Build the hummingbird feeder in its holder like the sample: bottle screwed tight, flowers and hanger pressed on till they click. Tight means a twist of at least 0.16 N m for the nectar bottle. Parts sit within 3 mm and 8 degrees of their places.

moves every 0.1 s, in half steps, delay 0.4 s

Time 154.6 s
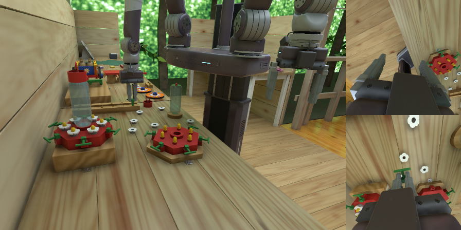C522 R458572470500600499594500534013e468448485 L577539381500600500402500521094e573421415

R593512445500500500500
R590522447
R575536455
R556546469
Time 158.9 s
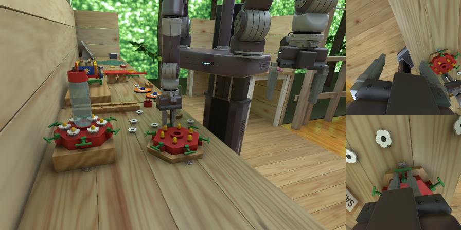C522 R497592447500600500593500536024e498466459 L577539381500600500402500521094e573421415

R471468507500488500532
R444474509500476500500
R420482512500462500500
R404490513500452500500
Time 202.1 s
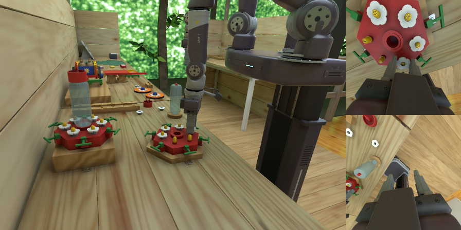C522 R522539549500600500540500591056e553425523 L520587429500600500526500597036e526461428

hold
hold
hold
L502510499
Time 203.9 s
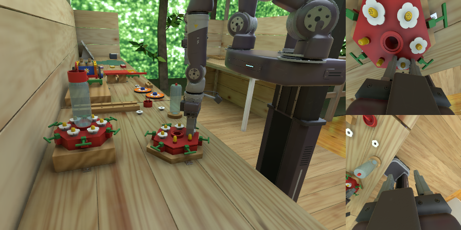C522 R522539549500600500540500591056e553425523 L520589429500600500526500597036e526463428

R433554451502522501500 L501492498
R426562446501526502500 L501482498
R423564443499530502500 L502474499
R423564443499534502500 L502462499
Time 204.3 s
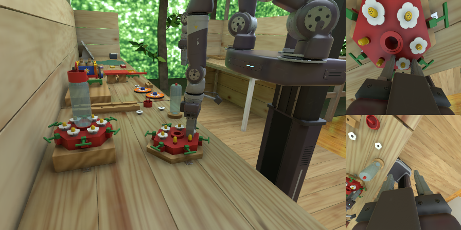C522 R517541545501600500545500589056e550426522 L520590429500600500526500597044e525464428

R423566443499536502500 L503438497500494500500
R424566446499536504500 L501414496500488500500
R423566445499536504500 L503398490500484500500
R423566445499536502500 L503392484500482500500e563410473
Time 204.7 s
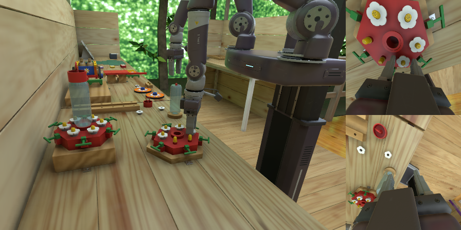C522 R501554535501600500561499579056e535435521 L520586429500600500526500597044e526461428

R423566443499534502500 L501392475500478500500e567414466
R423564443501534504500 L500396465501476498500e567422460
R421564443501532504500 L499400449501474498500
R426566446499530502500 L499414433499472498500
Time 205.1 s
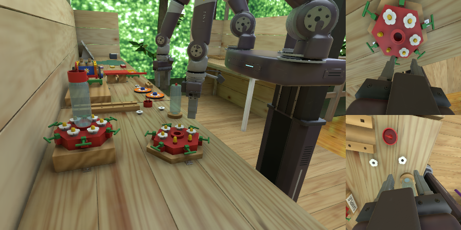C522 R484568523501600500580499560056e520449516 L520568428500600500517500598044e533445425

R431564452499524502500 L498432416499472498500
R443560460499518504500 L498452403498472499500
R463548472499512504500 L499472393498470499500
R481536486 L504486389498470499500
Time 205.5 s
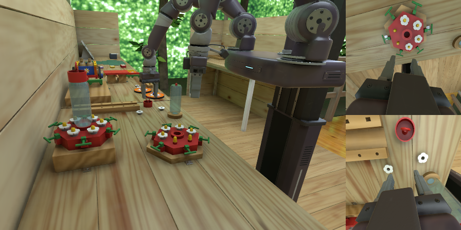C522 R468582512501600500592499540056e509466509 L520547420499600501500499600044e548429417

R493518496501502502500 L515496388498468499500
L529500390498470499500
R502498499 L544500394498470499500
L558500398498470499500
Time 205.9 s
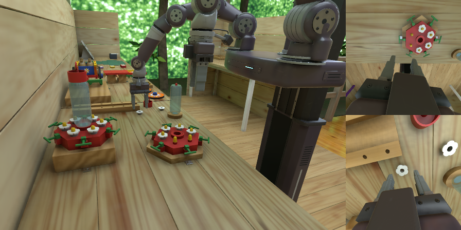C522 R458594505501600500596499529056e503482504 L519539401500600501480499598044e555422406

L566500405498470499500
L573500411498472499500
L577498417496474499500
L584498421497474497500
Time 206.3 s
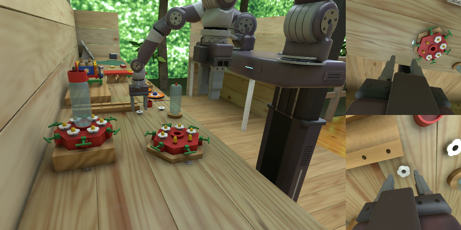C522 R458596504500600500596500528056e502485504 L525539379499600501459499591044e558422394

L590500425499474498500
L590500431499478498500
L585500440499482498500
L576500448499484498500
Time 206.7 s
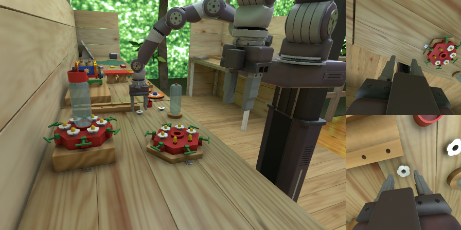C522 R458596504500600500596500529056e502485504 L540538361499600501442499582044e566421385

L557500463499490498500
L539500476498494499500
L522500488
hold
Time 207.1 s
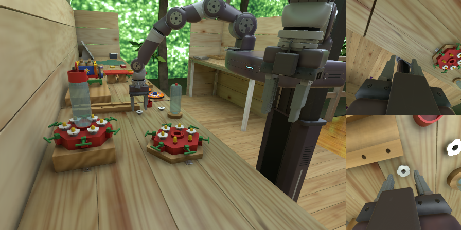C522 R458596504500600500596500529056e502485504 L557538348499600501431499572044e575421378

L504498501499500498500
L502498501
hold
hold
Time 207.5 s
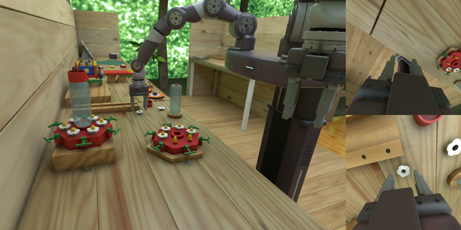C522 R458596504500600500596500529056e502485504 L563539344499600500428499569044e579421375

hold
R501498502 L503500503
R501498504
hold
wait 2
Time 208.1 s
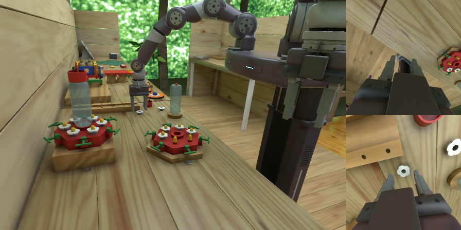C522 R458596504500600500596500529056e502485504 L563539343500600500428500569044e579421375

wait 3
R502510507500502500500
R502520513500504500500
R502526513
R502524509
R501514502
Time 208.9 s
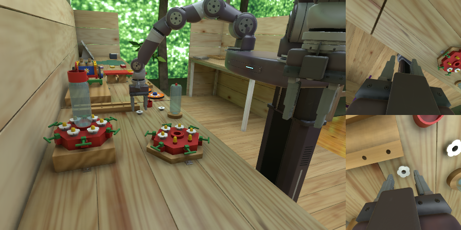C522 R457596505500600500596500529056e502485504 L563539344500600500428500569044e579421375

hold
hold
R502498501500500500460
R502498501500500500460
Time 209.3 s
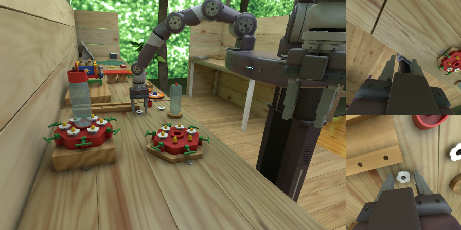C522 R458601507500600500596500527056e502490505 L563539344500600500428500569044e579421375

R501498502499500502460
R502498501499500502490
R502498501498500499490
R502498501498500499490
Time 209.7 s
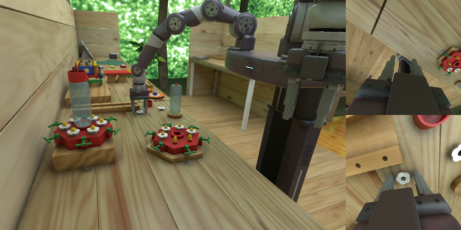C522 R458601507500600500596500527054e502490505 L564539344500600500428500569044e579421375

R502498501500500500500
hold
hold
hold
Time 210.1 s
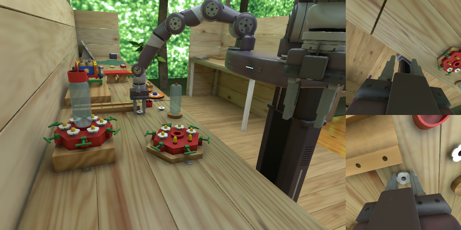C522 R458601507500600500596500527036e502490505 L563539344500600500428500569044e579421375

hold
R499482502
R502464501500498500500
R506438493500492500500
R513420483500486500500
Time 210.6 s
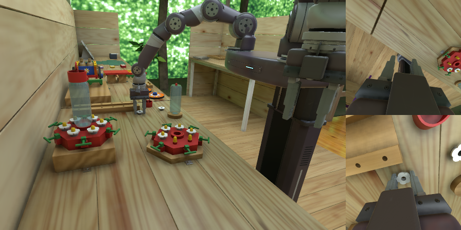C522 R458601507500600500596500527036e502490505 L563539344500600500428500569044e579421375

R522410467501482498500
R536414450501478498500
R548432431499474498500 L502498501
R556452419499472498500
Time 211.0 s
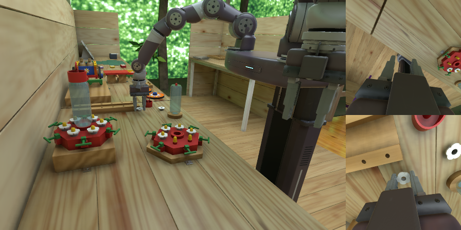C522 R458594506499600500596501529036e502483505 L563539344500600500428500569044e579421375

R560472412499472498500
R563488408499470498500
R564496405498468499500
R564498405498468499500
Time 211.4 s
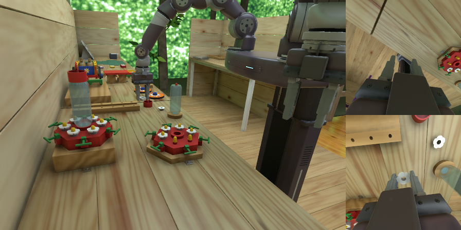C522 R464578496499600500590501543036e508466499 L564539344500600500428500569044e579421375

R564498405498468499500
R564500406501468498500
R564500406501468498500
R564500406498468499500
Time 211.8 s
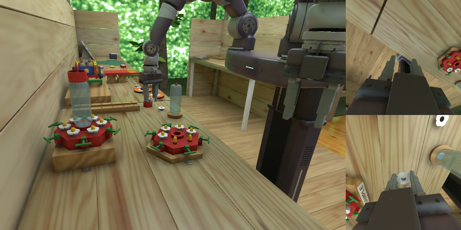C522 R476574478499600500579500561036e514458487 L563539344500600500428500569044e579421375

R564500405498468499500
R564500405498470499500
R564500405498470499500
R564500406499472498500
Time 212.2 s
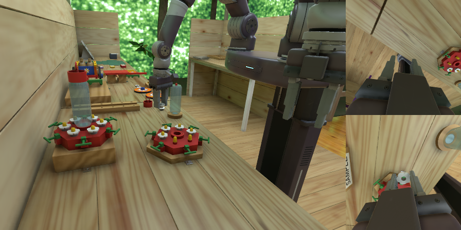C522 R489574458500600501563499577036e520456474 L564539344500600500428500569044e579421375

R563504408499474498500
R561508410498478499500
R555514423498482499500
R544518438498486499500
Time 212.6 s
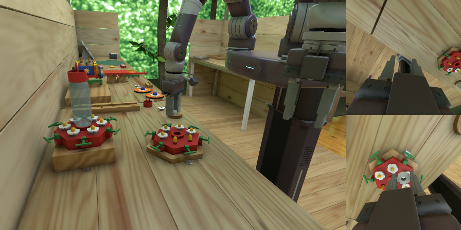C522 R502574438499600501545500589036e529456461 L564539344500600500428500569044e579421375

R528522463496492499500
R513524483
R506516495
hold
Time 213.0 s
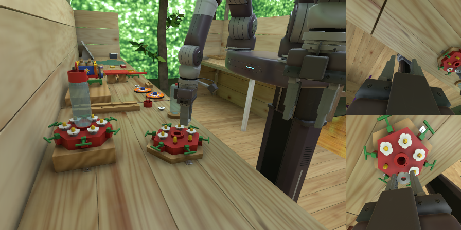C522 R514576420499600501530499595036e537460450 L564539343500600500428500569044e579421375

hold
hold
hold
hold
